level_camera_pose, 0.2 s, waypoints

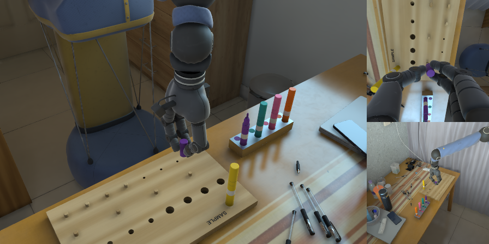R 7 551 582, -3 100 4, -57 -5 82, 5, tips 0 -14 175, 15 14 177, -15 13 177. Base. Camera 686, 0 64 77, 100 0 0
R502638395497600504443495582005t500500500i500500500m500500500 B500500500

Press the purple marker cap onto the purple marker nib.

R511632402497600504443495582000t500514494i500488495m500488495
